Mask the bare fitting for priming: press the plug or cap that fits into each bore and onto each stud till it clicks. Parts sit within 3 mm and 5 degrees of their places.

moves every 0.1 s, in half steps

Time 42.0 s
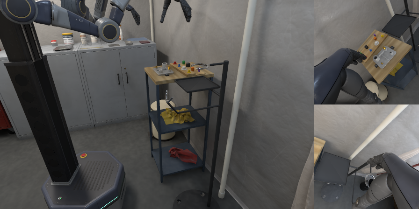C527 R521511485500600500600500495096t515488623i521606624m504606625r487607622l472604602e447517466 L457518567500600500400500505096t515512623i521394624m504394625r487393622l472396602e397527603

R497498498 L497498498
B502504504
B507513514
R499500502 B513525527
B519537539
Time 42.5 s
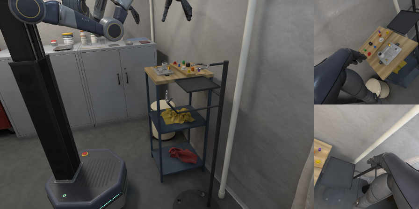C527 R524511499500600500600500501096t515488623i521606624m504606625r487607622l472604602e451517475 L456517577500600501400500499096t515512623i521394624m504394625r487393622l472396602e395527609

B523546549
B526551555
B526553557
B525552555
B523547550
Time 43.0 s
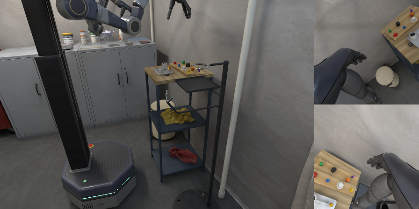C527 R532512563500600499598500522096t515488623i521606624m504606625r487607622l472604602e464517520 L449518625500600499402500478096t515512623i521394624m504394625r487393622l472396602e383527640

B519538542
L499496490 B514528531
B508516518
hold
hold
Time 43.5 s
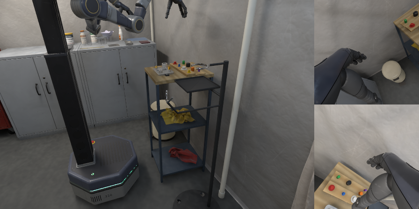C527 R531511586500600499596500530096t515488623i521606624m504606625r487607622l472604602e467518542 L443518641500600499404500470096t515512623i521394624m504394625r487393622l472396602e374527654

hold
hold
hold
hold
hold
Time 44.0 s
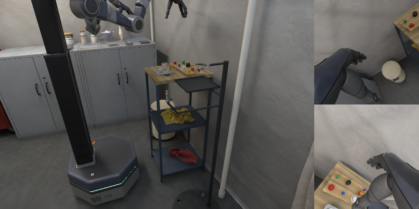C527 R531512586500600499596500530096t515488623i521606624m504606625r487607622l472604602e467517542 L443518641500600499404500470096t515512623i521394624m504394625r487393622l472396602e374527653

hold
hold
hold
hold
Ri498500500m500487500r500495501
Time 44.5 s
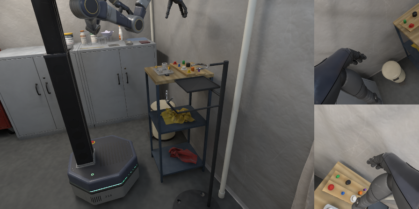C527 R531511585500600500596500529096t515488623i521606624m504606625r487607622l472604602e467517542 L443518640500600500404500471096t515512623i521394624m504394625r487393622l472396602e374527654

Ri496500500m500461491r500472499l501485506
Ri495500500m501444468r501440477l505454502
Rm502454454r502442452l507437477
Ri498500500m502478460r505467448l506453454
Rr503493469l504483460
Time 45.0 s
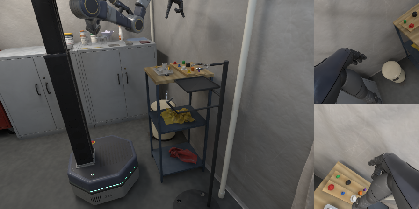C527 R531511585500600500596500529072t515488623i516605624m506544578r490540572l478537573e467517542 L443518640500600500404500470096t515512623i521394624m504394625r487393622l472396602e374527654

Rr500499492l501499481
Rr500500498l500501493
R502502493t500506501i500494501r499500497
R510508484500498500500t500512501i500489501
R520518474500496500500t500513501i500488501
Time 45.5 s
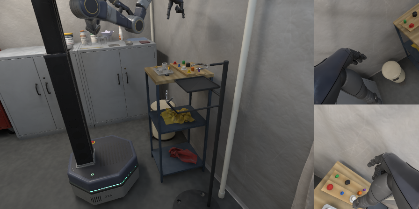C527 R532512584500600499595500530062t515494624i516599625m506544575r490540566l478539560e468518541 L443518640500600500404500470096t515512623i521394624m504394625r487393622l472396602e374527654

R531526462500494500500t500513500i500487500
R540534452502492499500t500512500i500487500
R549542444502490499500t500513500i500487500
R555546439500490500500t500513500i500487500
R556548436500490500500t500511500i500488500
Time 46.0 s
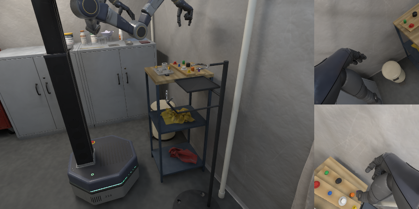C527 R546524569500600499592500538029t515516624i516576625m506544575r490540566l478539560e472525533 L443518640500600500404500471096t515512623i521394624m504394625r487393622l472396602e374527654

R554550437500490500500t500509500i500490500
R552554441500490500500t500508500i500496500
R549556444502490499500t500502500i500497500
R546562447502490499500t500503500i499499500
R540570452502490499500t500505499i500492499m500500499l501500499
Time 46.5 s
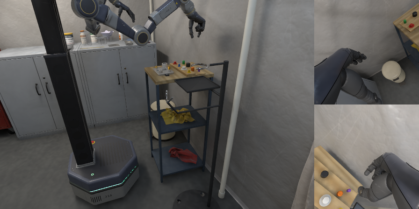C527 R560541554500600500588500548017t515524624i515569625m506544574r490540566l478539560e476531523 L443518640500600500404500470096t515512623i521394624m504394625r487393622l472396602e374527653

R534578460500488500500t500501500i500499500m500499500
R526582466500488500500i500501500
R517588477502490499500t500499500
R508592488502492499500
R502590493502494499500
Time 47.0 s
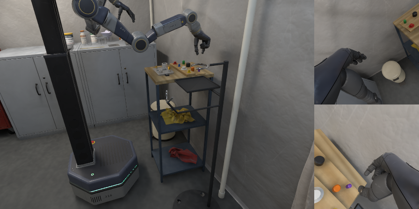C527 R566565548500600500583500556015t515525624i515568625m506543575r490540566l479539559e475538516 L443518640500600500404500470096t515512623i521394624m504394625r487393622l472396602e374527653

R499584498500496500500
R499572498500498500500
R499554498
R497538497
R497522497
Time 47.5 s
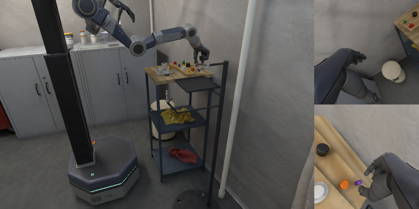C527 R565581549499600500582500557015t515525624i515568625m506543575r490540566l479539559e472543513 L443518640500600500404500470096t515512623i521394624m504394625r487393622l472396602e374527653

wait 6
R497498497
hold
R497498497
hold
hold
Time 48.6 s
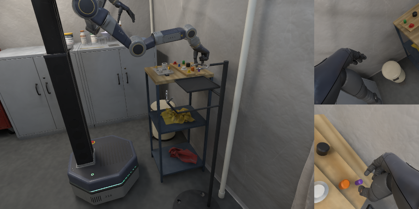C527 R565582548500600500582500557015t515525624i515568625m506543575r490540566l479539559e472543513 L443518640500600500404500470096t515512623i521394624m504394625r487393622l472396602e374527653

R499512496t500502500i500498500
R499524496t500504500i500496500
R499524498
R499516498t500504500i500496500m500501500
R499508498t500503500i500496500
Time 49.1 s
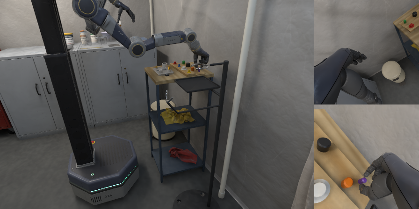C527 R565587548499600500582500557009t515530624i515564625m507543574r490540566l479539559e471544513 L443518640500600500404500470096t515512623i521394624m504394625r487393622l472396602e374527653

Rt500503500i500496500
Rt500503500i500495500
Rt499503500i500495500
Rt500503500i501495500
Rt500501499i500497499
